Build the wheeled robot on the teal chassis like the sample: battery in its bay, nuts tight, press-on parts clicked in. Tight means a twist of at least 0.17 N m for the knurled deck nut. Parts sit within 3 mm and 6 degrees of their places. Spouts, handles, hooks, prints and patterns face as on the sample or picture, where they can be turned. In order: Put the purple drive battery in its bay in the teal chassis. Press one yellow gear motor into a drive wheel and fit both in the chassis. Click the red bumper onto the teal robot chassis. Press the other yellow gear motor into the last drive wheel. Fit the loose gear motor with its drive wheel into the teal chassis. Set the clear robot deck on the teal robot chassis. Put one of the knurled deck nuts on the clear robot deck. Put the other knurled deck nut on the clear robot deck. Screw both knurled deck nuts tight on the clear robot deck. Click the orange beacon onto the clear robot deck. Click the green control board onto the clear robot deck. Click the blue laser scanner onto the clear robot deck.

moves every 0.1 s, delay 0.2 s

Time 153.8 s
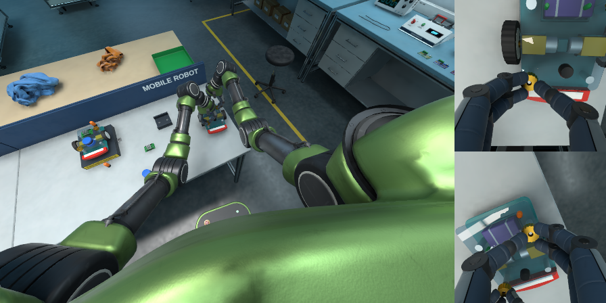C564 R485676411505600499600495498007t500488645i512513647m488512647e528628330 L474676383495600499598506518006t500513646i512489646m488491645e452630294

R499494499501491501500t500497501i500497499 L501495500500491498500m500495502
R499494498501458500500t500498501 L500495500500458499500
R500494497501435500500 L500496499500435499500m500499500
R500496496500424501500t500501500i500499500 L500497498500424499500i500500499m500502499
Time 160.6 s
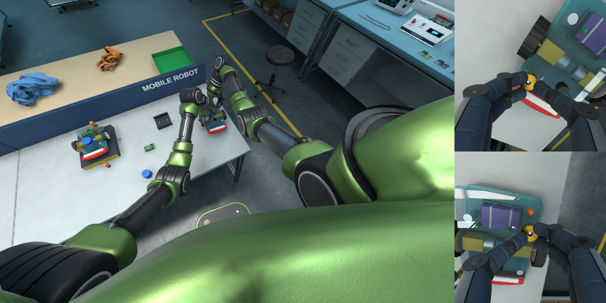C564 R485675411504600503587495548007t500488645i512512648m488512647e527622335 L474676382496600498575504566007t500513645i512489646m488489646e453635288

R498503501500578501500 L501502499499579498500t500500501
R498498501501558501500t500498501i500498499 L501498499499558497500i500498502
R499494501501530502500 L501494499499530497500m500498502
R499494500501491501500 L501494500500491498500
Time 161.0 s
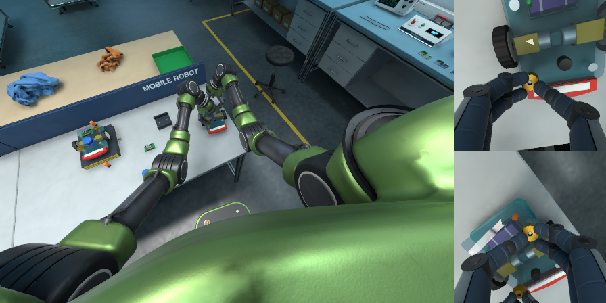C564 R485676412505600498594494467007t500488645i512513647m488512647e528632326 L474676382494600501599506488006t500513645i512489646m488489646e452625299

R500494498501457501500 L501494500500458499500
R500495496501435500500t500501500 L500496499500435500500m500501500
R501497496500424501500t500501500 L500497498500424500500i500501499m500501499
R500497497500421501500i500500501 L500498499501421499500
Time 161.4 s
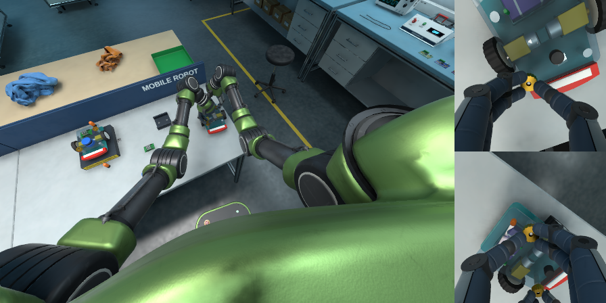C564 R485675410505600499597495477008t500486646i512511646m488512647e528629327 L474674382496600500600504498008t500513646i512488648m488487648e452629294

R500498498499423501500 L500499500501424499500
R500502498499444501500 L500503500502444499500
R499506497499472501500 L501507500502472499500
R499507498500511501500 L501508498501511499500
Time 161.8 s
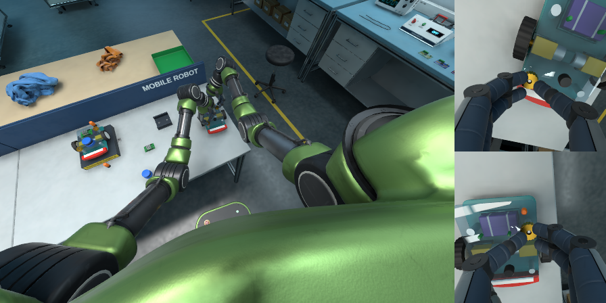C564 R486674411504600503582495557007t500487646i512511647m488512647e525617338 L474674382497600496568505573007t500513646i512489647m488489647e453636286

R499504498500544500500 L501505497500544500500
R499504499500566500500i500499499 L501504497500567500500
R498504500500577500500 L501504498500577499500
R498504501500581501500 L501503498499581499500t500500499i500499501m500498501
